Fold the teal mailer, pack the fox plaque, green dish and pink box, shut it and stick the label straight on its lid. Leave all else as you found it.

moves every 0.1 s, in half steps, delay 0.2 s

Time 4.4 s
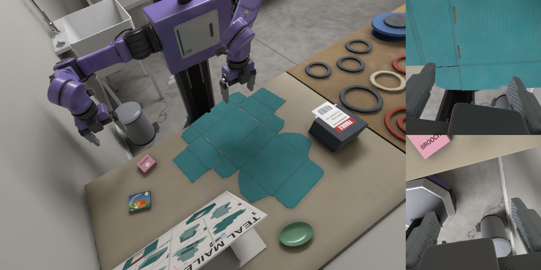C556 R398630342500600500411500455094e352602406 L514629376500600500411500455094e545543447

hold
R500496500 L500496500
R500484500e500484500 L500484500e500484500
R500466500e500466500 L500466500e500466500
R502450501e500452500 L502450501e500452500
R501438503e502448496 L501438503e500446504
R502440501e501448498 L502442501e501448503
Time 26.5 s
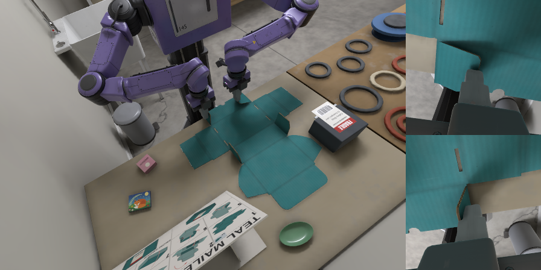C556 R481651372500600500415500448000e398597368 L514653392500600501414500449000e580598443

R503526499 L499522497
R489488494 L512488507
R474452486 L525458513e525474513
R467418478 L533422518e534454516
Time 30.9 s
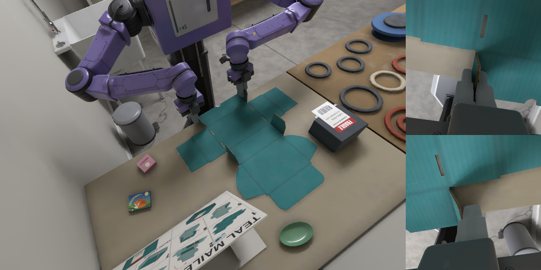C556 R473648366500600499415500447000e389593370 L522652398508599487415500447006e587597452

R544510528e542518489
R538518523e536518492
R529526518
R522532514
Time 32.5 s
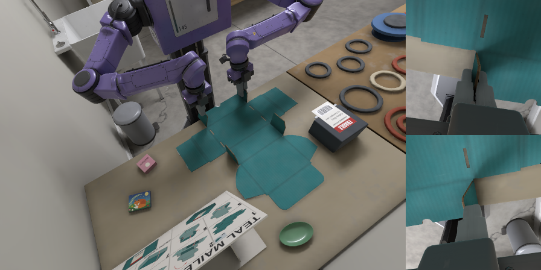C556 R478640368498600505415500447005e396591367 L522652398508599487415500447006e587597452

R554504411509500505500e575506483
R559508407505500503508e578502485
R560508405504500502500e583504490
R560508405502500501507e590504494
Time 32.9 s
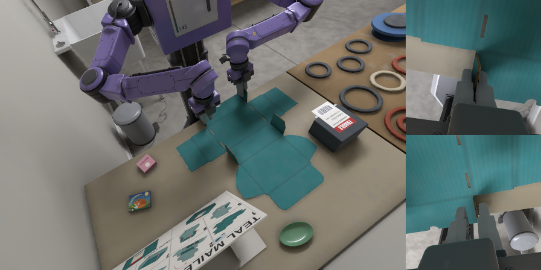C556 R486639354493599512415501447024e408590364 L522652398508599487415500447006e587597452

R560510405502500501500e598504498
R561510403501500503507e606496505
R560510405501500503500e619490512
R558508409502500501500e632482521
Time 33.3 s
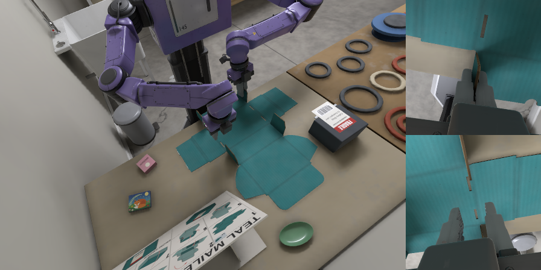C556 R497641337491598515415501447038e425590363 L522652398508599487415500447006e587597452

R541506436502500501500
R521504468
hold
hold
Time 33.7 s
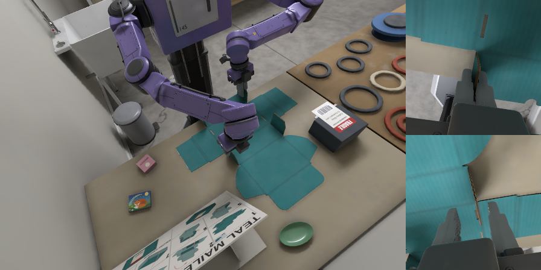C556 R505642325490598518415501447038e444587367 L522652398508599487415500447006e587597452

hold
R498528504497500501500
R496556507497500501496
R493568510
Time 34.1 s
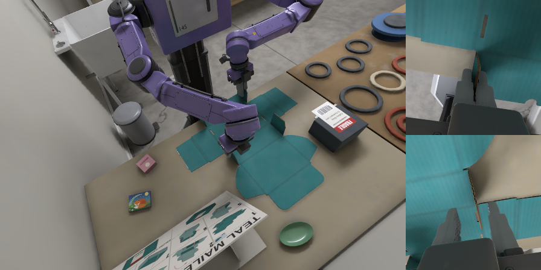C556 R505643325490598516415500447038e444588367 L522652398508599487415500447006e587597452

R494556508
R495534504
Re497514505
hold
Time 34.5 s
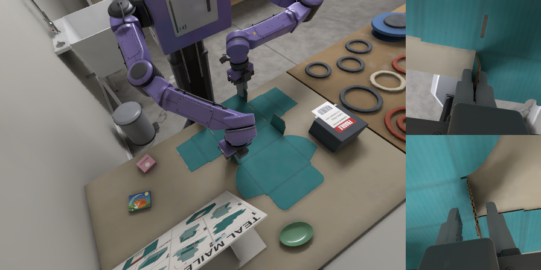C556 R504653326490598516415500447034e442592367 L522652398508599487415500447006e587597452

R502500501500498500492
hold
hold
hold
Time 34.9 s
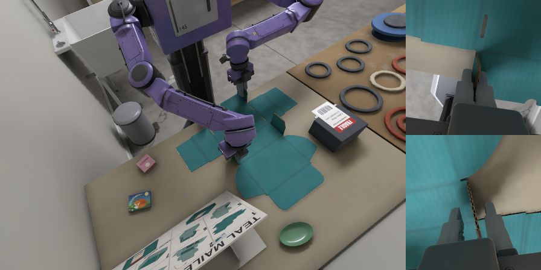C556 R504654326490598515415500447026e443593368 L522652398508599487415500447006e587597452

R499500502500500500474
hold
hold
R500500500
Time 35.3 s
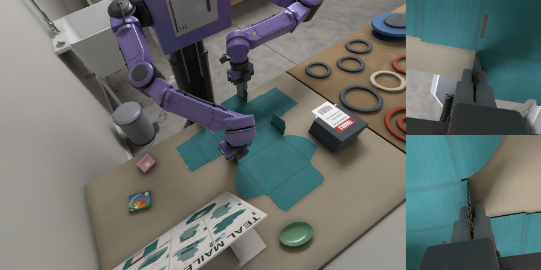C556 R504654326490598515415500447007e443593368 L522652398508599487415500447006e587597452

hold
L501500498504500502500
L502498496511500506500
L503494495520500513500e497500496
L506492494527500517500
R500498500496500498500 L507492490533500520500
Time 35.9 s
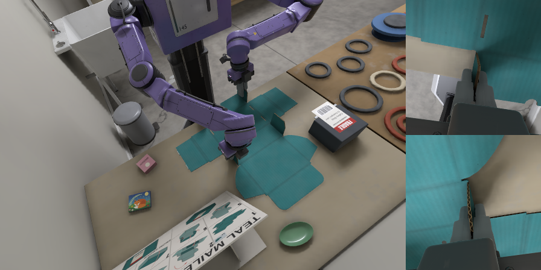C556 R504654326490598515415500447007e443593368 L522652397506599491415500448006e587597451

R499498502493500496500 L508492489536500522500
R497496501489500492500 L507492488538498523500e488496480
R496496503485500490500 L507492488538498523500e485500478
R495494504480498487500 L507494488537498524500
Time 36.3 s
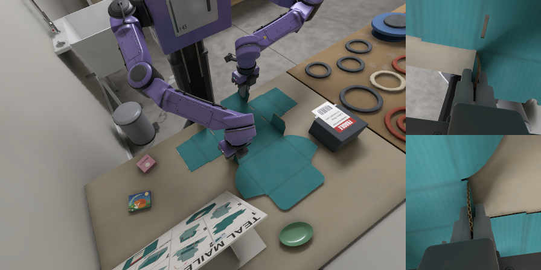C556 R504653326491599512415499447007e439594367 L523650396494599511415501448007e585595449

R496494507475498484500 L508494486539498525500
R495492509471498482500 L508496486540498524500
R494492511470498479500 L509498484538500523500
R494494511468498479500e426516503 L509500484536500522500e465500463
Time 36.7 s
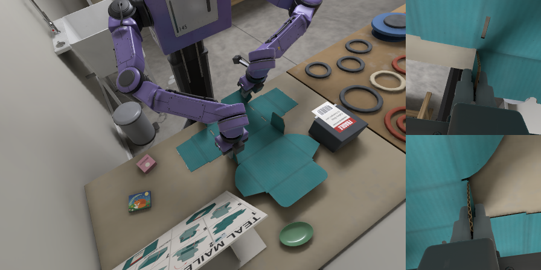C556 R504652327500600498415499448007e427596365 L524649394479591534415500448007e582594444

R494494511468498479500e431518506 L509500484536498522500e463502464
R493494512467498480500e436518509 L508502486533498520500e460502465
R493496512467498480500 L508504486527498517529e464500469
R493496512467498480500 L505504491518500509500e473500479
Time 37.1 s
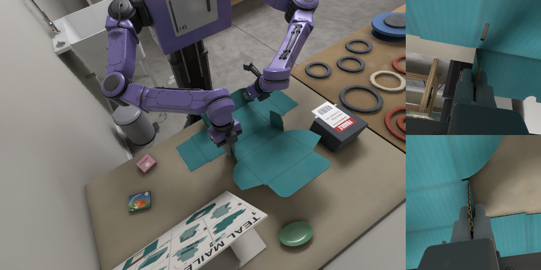C556 R503651329513597478415500448007e414598365 L526648391466576555415500448007e575594437

R493498512467498480500 L506504492506500501500
R494498511471498482500 L517502473494500494500
R495500509475498484500 L532504449485500490500
R497502505482498488500 L541506431478500486500e474490477
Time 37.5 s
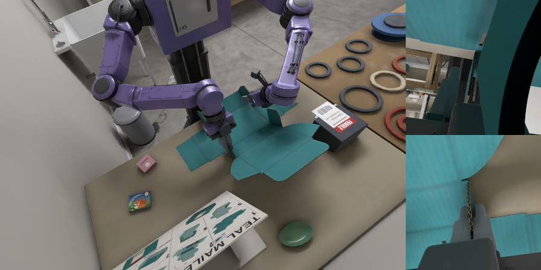C556 R501649331524588460415500448007e404600368 L527648389462568562415500448036e572594434

R497502501488500493500 L546506427476500485500e471494478
L548508424476500485500e465496477
L550510424480500487500e457494475
L548508424480500487500
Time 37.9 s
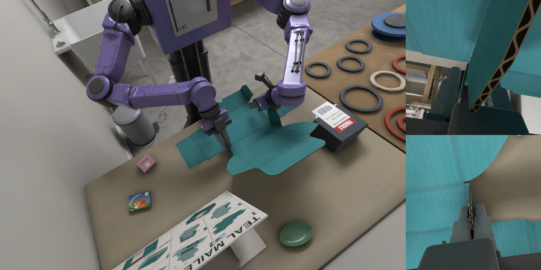C556 R500649332530582452415501448008e401601369 L534649378468579552415500447036e567592430

R499504497 L543504428478500486500
L529502450
hold
L506502494496500498500
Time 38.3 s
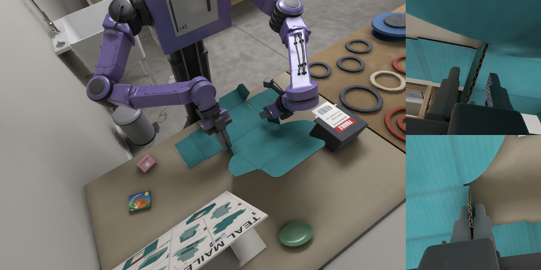C556 R501649332530582451415500447007e401601369 L542650365474587542415500447036e558590424

L503500499498500499494
hold
hold
hold
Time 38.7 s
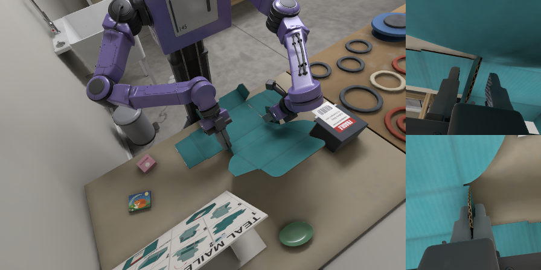C556 R501649332530582451415500447007e401601369 L543650363475588540415500447029e558589424

L498500499500500500470
hold
hold
hold
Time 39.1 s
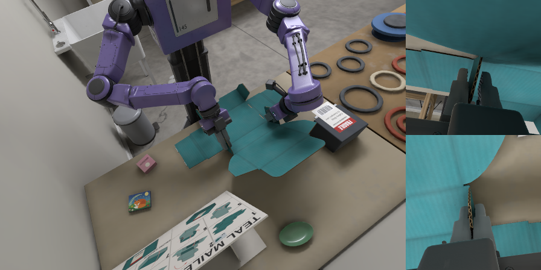C556 R501649332530582451415500447007e401601369 L543650363475588540415500447007e558589424

R499504497498500499527
hold
hold
L501500498
R498494504
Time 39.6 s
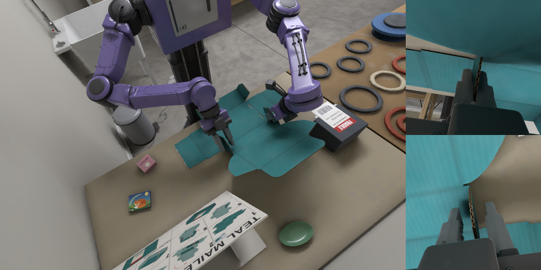C556 R501649332531581451415500447034e401601369 L543650363475588541415500448006e557589424

R489472517 L501502498
R480446533 L501506498496500498500
R471430546502500501500e470476500 L499508502489500492500
R466430554502500501491e467476503 L497510505478500486500
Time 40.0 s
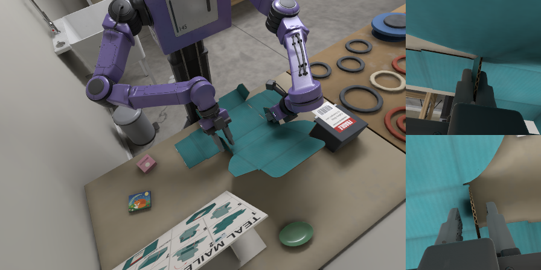C556 R500647333531581450415500447034e398599369 L543650363475588541415500448006e557589424

R459450564506500506500e466478504 L495512509469500481500
R453470575511500508490e465478506 L493514512464500478500e582514558
R446486580515500510500e463482510 L492516514460500476500
R442492582517500511492e465482511 L491518516460500476500
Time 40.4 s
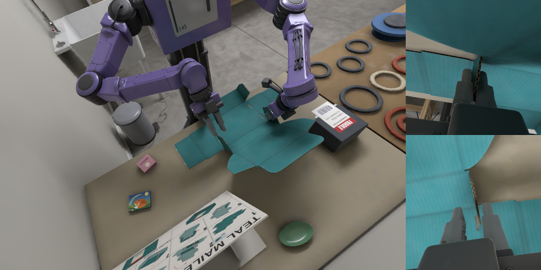C556 R493636344530583452415500447017e392595370 L543650364483594528415500447007e570590431

R442496582517500511500e464482512 L491522516460500476500
R444496583518500512492e469480511 L492524514460500476500
R444498583518500512500e468482513 L492528514462500477500
R447498578517500511500 L493530512462502477500
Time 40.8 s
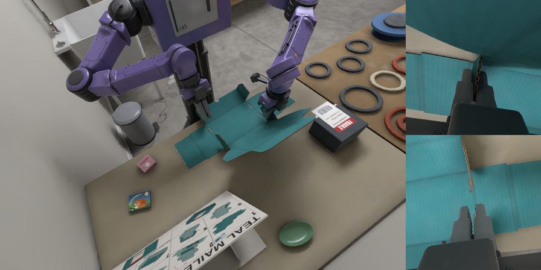C556 R483634359525588460415500447000e385592372 L542651365498600503415500447007e580591440

R463500553 L493532512465502477500
R482502525507500504500 L495534509467500478500
L497532505478500486500
Le503516511
